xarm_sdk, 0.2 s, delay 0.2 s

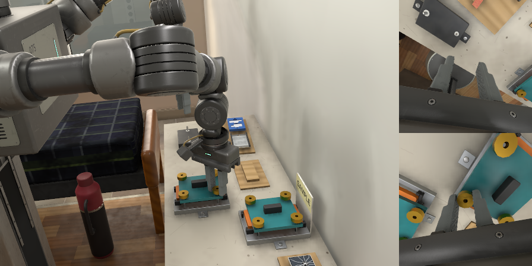R 516 -128 58, 0 0 -100, -75 66 0, 23. L 441 179 152, 0 0 -100, 42 -91 0, 36. Camera 491 -902 592, -1 90 -44, 100 -3 -8
right.set_servo_cartesian([515.6, -128.5, 58.3, 180.0, -0.2, -131.5])
right.set_gripper_position(178)
left.set_servo_cartesian([441.0, 179.5, 152.3, 179.8, -0.2, 24.7])
left.set_gripper_position(278)

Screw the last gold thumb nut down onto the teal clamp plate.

right.set_servo_cartesian([515.8, -128.5, 58.1, 179.9, -0.2, -187.4])
right.set_gripper_position(0)
left.set_servo_cartesian([440.9, 179.5, 152.2, 179.8, -0.2, 24.7])
